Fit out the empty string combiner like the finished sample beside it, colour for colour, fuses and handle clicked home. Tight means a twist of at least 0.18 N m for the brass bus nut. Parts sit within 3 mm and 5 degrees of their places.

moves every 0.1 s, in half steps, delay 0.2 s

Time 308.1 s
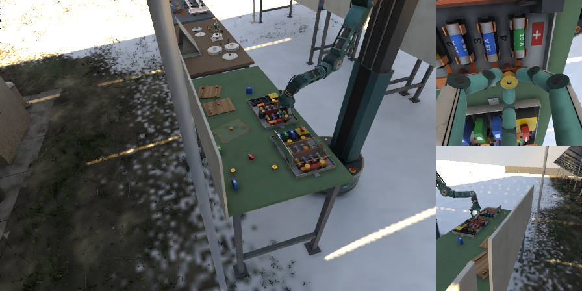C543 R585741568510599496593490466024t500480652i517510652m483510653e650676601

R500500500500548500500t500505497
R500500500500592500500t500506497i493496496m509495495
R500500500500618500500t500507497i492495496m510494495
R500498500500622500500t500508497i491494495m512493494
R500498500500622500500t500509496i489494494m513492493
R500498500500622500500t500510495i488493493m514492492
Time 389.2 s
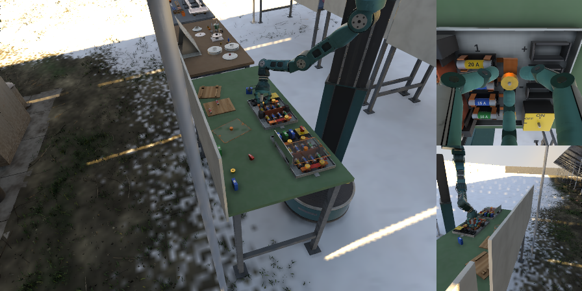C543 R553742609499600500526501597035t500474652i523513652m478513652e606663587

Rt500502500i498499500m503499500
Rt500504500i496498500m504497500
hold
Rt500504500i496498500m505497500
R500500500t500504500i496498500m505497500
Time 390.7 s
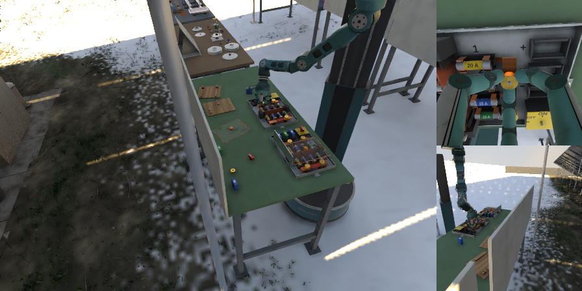C543 R553742610500600500538500592018t500483651i515509651m485509651e608665585

R502498500502624500500t500521488i473485481m529483479
R500498500500622500500t500524485i470483477m531482475
R500498500502614502500t500527483i467481473m534480472
R500498500502606502500t500528482i466480471m535479470
R500496500502580502500
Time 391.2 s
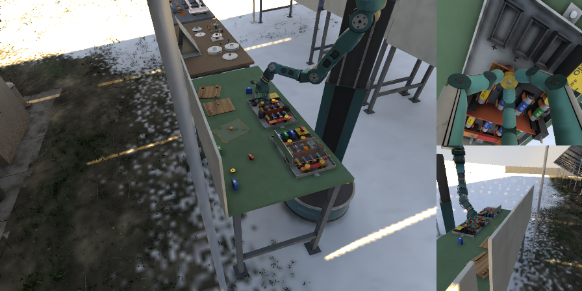C543 R553742610502600500599498511018t500482651i515509651m485509651e622678572

R498498500500542502500t500526484i469482475m533480473
Rt500526483i468481474m534480472
Rt500528482i466480472m535479470
hold
Rt500515492i481489488m520488487
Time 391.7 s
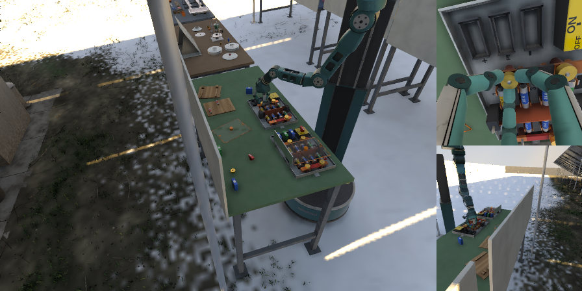C543 R553742610500600500590500457018t500483650i515509651m485509651e625680566

Rt500499500i499500500m501500500
R500498500i501500500m499500500
Rt500498500i501500500m499500500
Ri501500499m499500499
Rt500498500i501501499m499501499
Rt500498500i502501499
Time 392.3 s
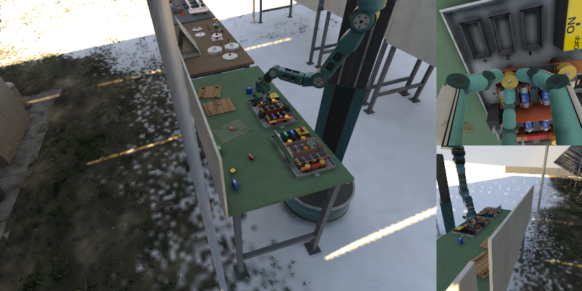C543 R553742610500600500590500457023t500480651i517510652m482510652e625680566

Rt500499500
R502486498500500498500i501501500m498501500
R502462496502498498500t500498501i502501501m497502501
R507450471502492498500t500497502i502501502
R519460426502484498500t500497502i502501502
R528476394500468498500t500497501i502501501
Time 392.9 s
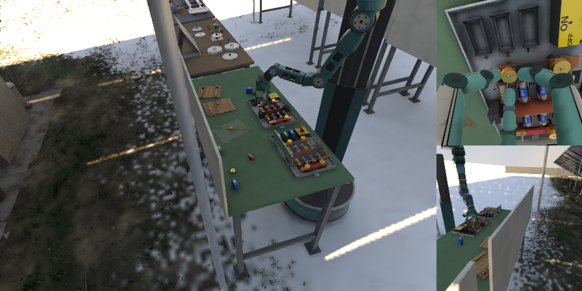C543 R553737609500600501590500457029t500478651i520511651m479512652e625680566

R533488387498448500500
R530494397496430500500
R527498408496416500500
R521498422496420500500
R516498433498436500500
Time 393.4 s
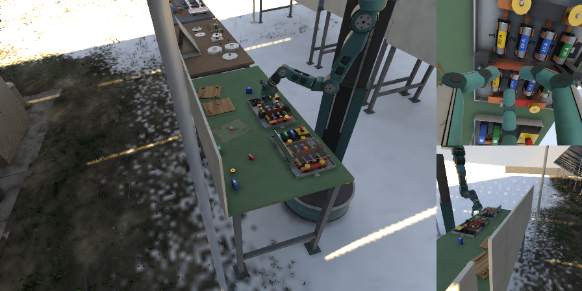C543 R560732584500600501600500498034t500474653i522513652m478512652e636684556

R511500453498458500500
R505500476498480500500
hold
hold
hold
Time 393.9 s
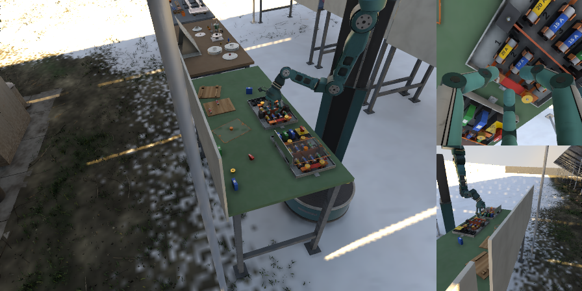C543 R563731571500600501592500539034t500474653i522513653m478512652e640685554

hold
B500500499
B502500493
B506500481
B511500466
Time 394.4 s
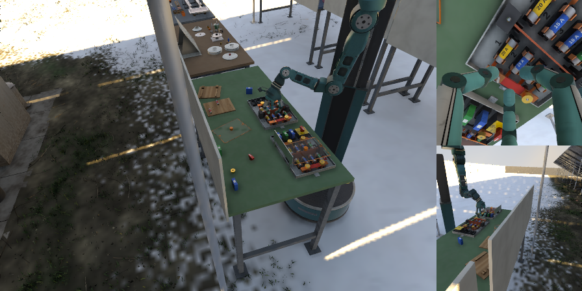C543 R563732571500600500592500538034t500474653i522513653m478512652e640685554

R498500500 B515499452
B518499441
B521499434
B523499428
R502500502 B524498423
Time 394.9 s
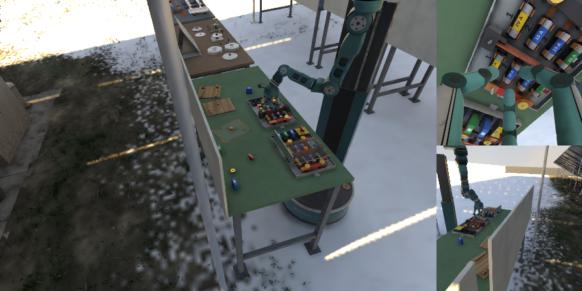C543 R561731581500600500597500524034t500474653i522513653m478512652e635685552

B524498421
B524498424
B522498430
B520499437
R500500500 B517499446
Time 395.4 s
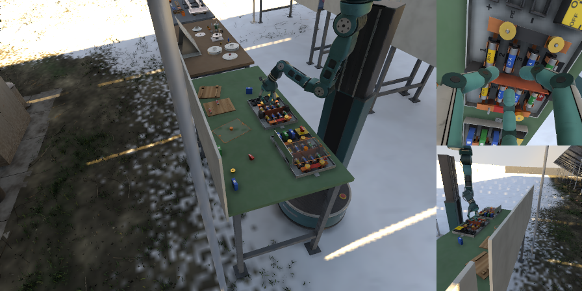C543 R562731598500600500600500496034t500474653i522513653m478512652e625685550

B514499457
B509499470
R500500500 B505500485
R500500498
hold
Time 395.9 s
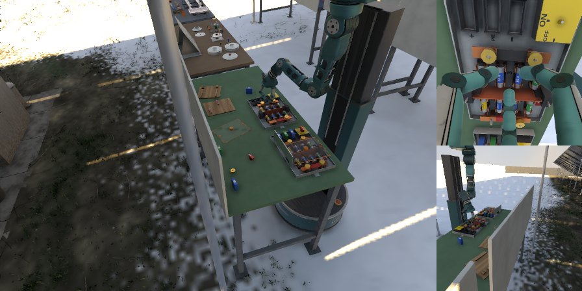C543 R563732607501600500598499480034t500474653i522513653m478512652e617685550

hold
hold
hold
R489502471500488500500t500501500i499499500
R477502435500470500500t500506498i493496498m506496498
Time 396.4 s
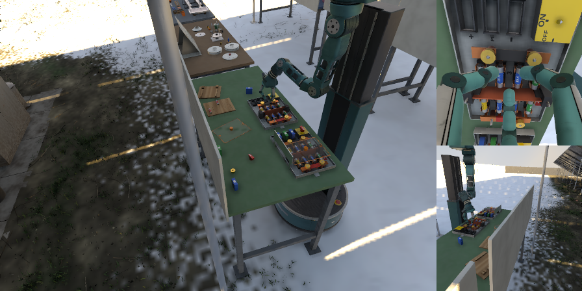C543 R564732607500600500598500480034t500474653i522513653m478512652e617685550

R467504400500448500500t500502500i499499500m501499500
R461504381500430500500
R458506370500416500500
R456506372498406500500
R456506376498400500500
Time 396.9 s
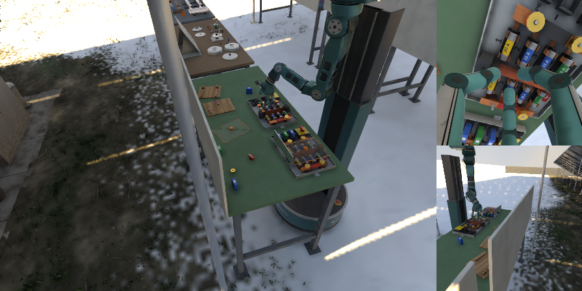C543 R556732586501600501598499521029t500477652i520512652m480511652e619686544

R457504382498400502500
R459504387496400502500
R460504389496400500500
R460504389498400500500
R461504387498400500500
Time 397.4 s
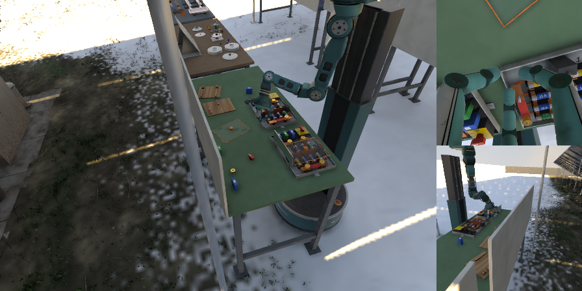C543 R545734555500600501546499589030t500476653i521512652m480512652e615685544

R461504387498400500500
R459504383498400502500
R458504376499406510500
R456504372498414514500
R461508383499424506500
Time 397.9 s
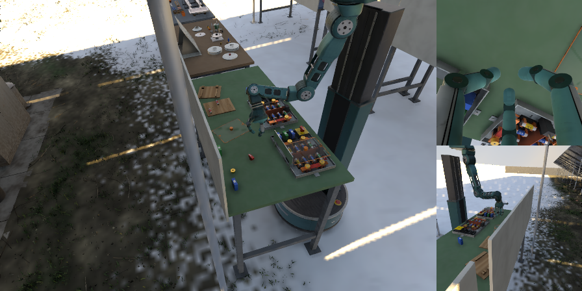C543 R535735525498600501460499592030t500476653i521512652m480512652e597681541

R463512397501432494500
R469518416503444490500
R475526435501458492500
R486526460501474494500
R496514485500488498500
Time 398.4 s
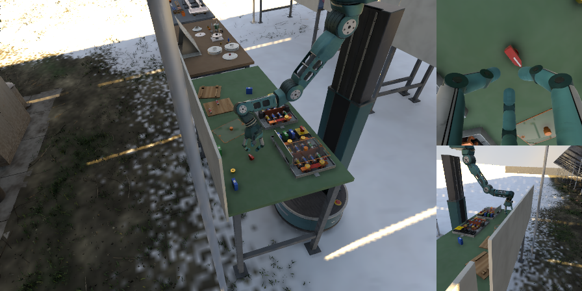C543 R525739498498600500414498551030t500476653i521512652m480512652e576670527

R502504498
hold
hold
R504518502
R506536503500500498500
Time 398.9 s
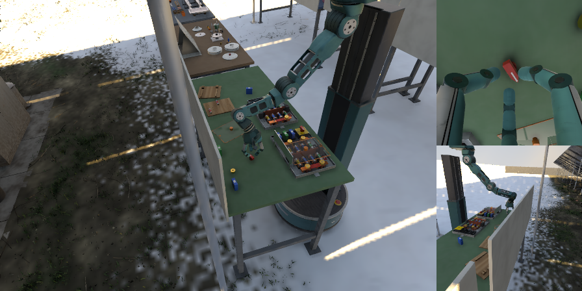C543 R524741495500600500410500544030t500476653i521512652m480512652e568663522

R504540502
R502532502500500502500
R502520500
R502508500
hold
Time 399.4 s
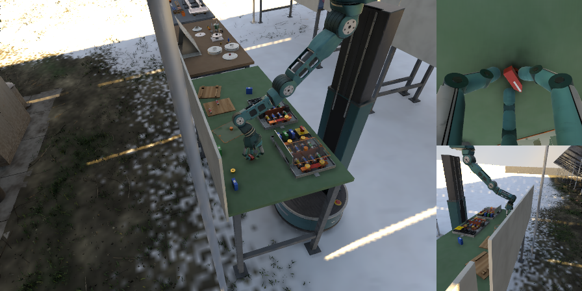C543 R525749495500600500410500544030t500476653i521512652m480512652e565659521

hold
Rt500503500i498499500m502499500
Rt500505500i496498500m504498500
Rt500505500
Rt500505500i496497500m504498500
Rt500502499i498499499m502499499
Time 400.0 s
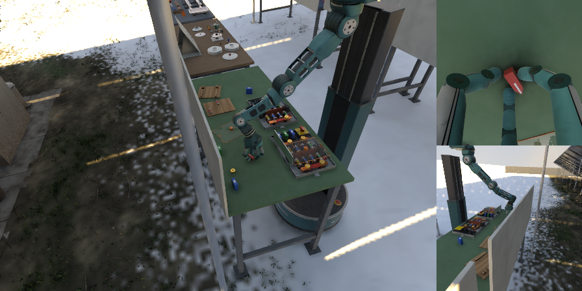C543 R525749495499600500410499544026t500479653i519511652m481511652e565659521

Rt500504498i494497497m505497498
R500496500500502500500
R500476502500506500500t500504499i494497498m505497498
R500454504500510500500t500503499
R505444513498516502500
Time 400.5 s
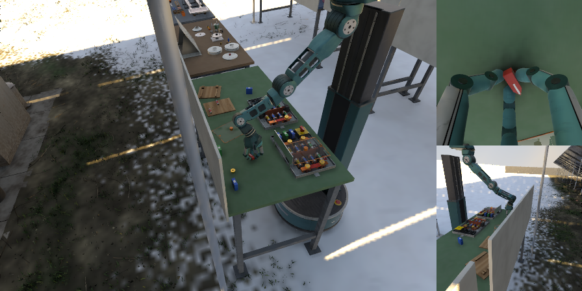C543 R525749495499600500410499545019t500484652i517510652m485509652e565660521

R511448527497528506500i494496497
R516456540497536510500
R517458544495538511500
R525464563495548507500m504498498
R537474599498566500500m504499498
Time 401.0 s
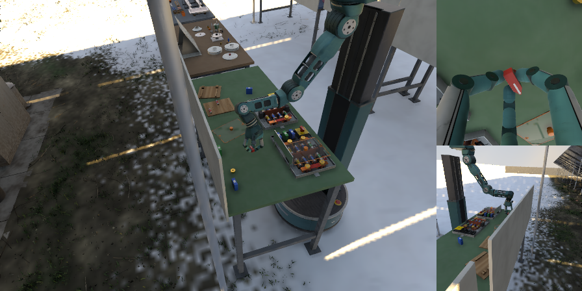C543 R527737500495600499421497561017t500485652i517510652m485508652e579672528

R544486626499580490500
R547494636500586486500
R547500636500592486500
R546502628501596492500
R544502624502602498500
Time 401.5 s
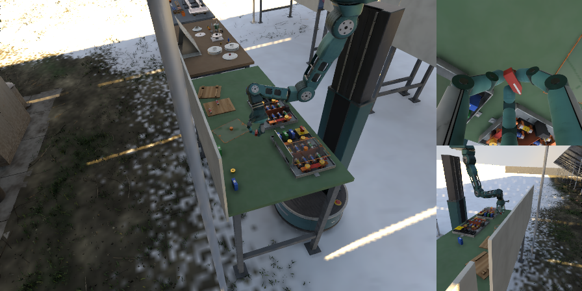C543 R536731526497600500468499595017t500485652i517510652m485508651e598682541

R543500620502604500500m504499499
R543500618502602498500t500501500m504499499
R541500619502602498500m504499498
R541502621504602500500m504499498
R542502624504604500500m504499498
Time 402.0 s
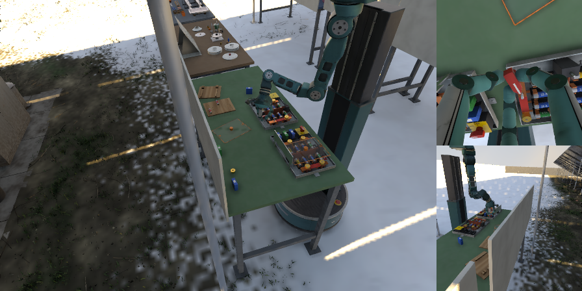C543 R548731558501600499555500584018t500485652i516510652m485509652e615685544

R544500626504602498500t500502499m504500499
R544500628502602498500m504500499
R545500634502600498500m504500499
R547502638504596498500t500501499m504500498
R546502640504590498500m504500498
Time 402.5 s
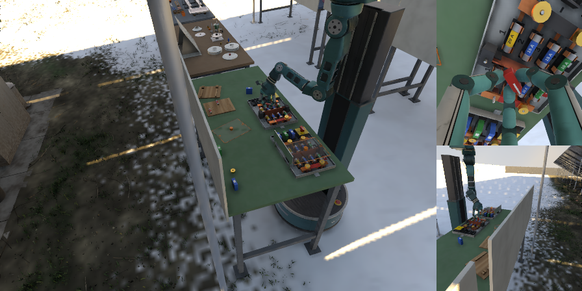C543 R559731589500600499600500507018t500485652i516510652m485509652e620686544

R547504638504580498500m504500498
R543506622504564498500m504500499
R532512594504544498500m504500499
R520514559502526498500m504500499
R509508527m504500499
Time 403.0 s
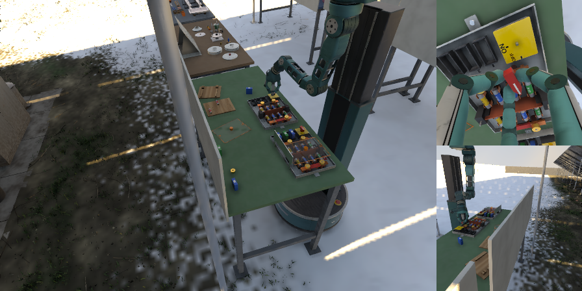C543 R571731621500600499581499441018t500484651i516509652m485509651e616684555

Rm504500499
Rm504500499
Rt500501500i493497497m504500499
Rm504500499
Rm504500499
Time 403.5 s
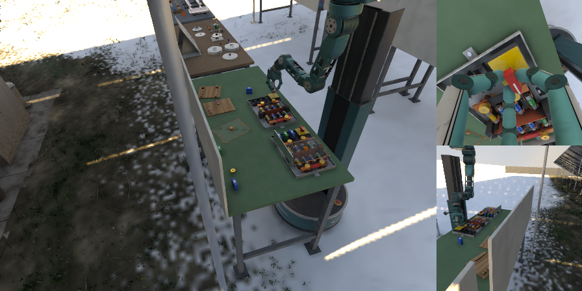C543 R574733631500600499570499428018t500484651i516509652m485509652e615683559

R496506500498496496500m504500499
R492514499496490485500m504500499
R490522499496488483500m504500499
R494528501m505500499
R500526500m505500499
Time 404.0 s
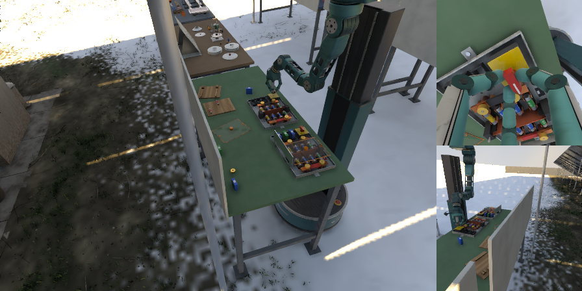C543 R574735631505600498572495431018t500484652i516509652m485509652e613683561

R502512500m505500498
Ri494497497m503501498
Ri494497497m504501498
Rm504501499
Ri497498499m502500500
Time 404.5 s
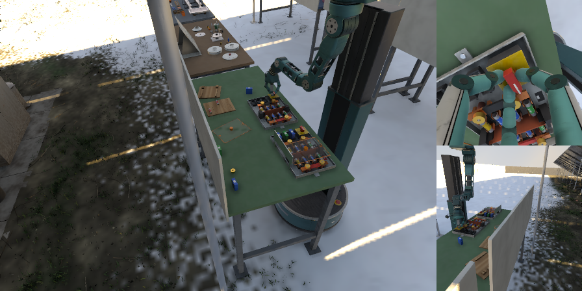C543 R573739631509600498574492433017t500484652i516509652m485508652e612682562

Rt500499500i500500501m500500501
Ri501500500m499500500
Rt500498500i501501500m499501500
Rt500497500i502501499m498501499
Ri502501500m498501500
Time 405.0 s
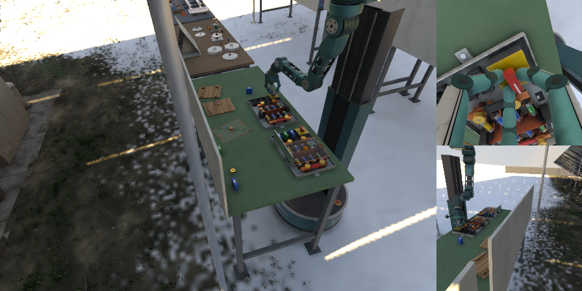C543 R573739631509600498574492433019t500484652i518510653m485509652e612682562

Rm498501500
Rt500498500
R500496500t500498500i499500500
R500488500t500498501m499501501
R502478500502500504500
R504468498504500515500
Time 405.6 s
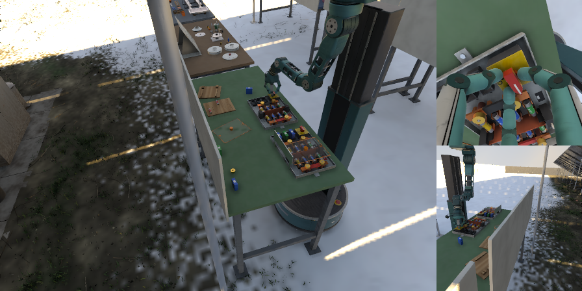C543 R573739631509600498574492433025t500480652i519511652m482510652e612682562

R504472496506500517500
R504484498503500510500
hold
hold
hold
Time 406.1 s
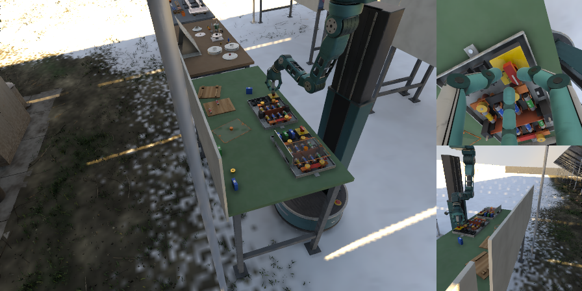C543 R574733630500600501574500433026t500479653i519511652m481511653e615683559

hold
Rt500503500i498499500m503498500
R502500498t500505500i496498500m505497500
Rt500506500m505497500
R502500498t500505500i496498500m505497500
